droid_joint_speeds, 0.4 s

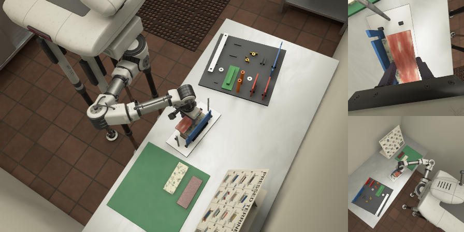R joints 83 100 -79 130 105 -92 -34, 582 -100 94, 0 -1 -100, -99 13 0, 52. Torso joints 627. Base. Camera 964 -615 1416, -30 33 -89, 85 53 -9

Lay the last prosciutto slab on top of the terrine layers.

[-0.02, -0.01, -0.03, -0.01, -0.03, 0.01, 0.01, 0.55, 0.000, 0.000, 0.000, 0.000]
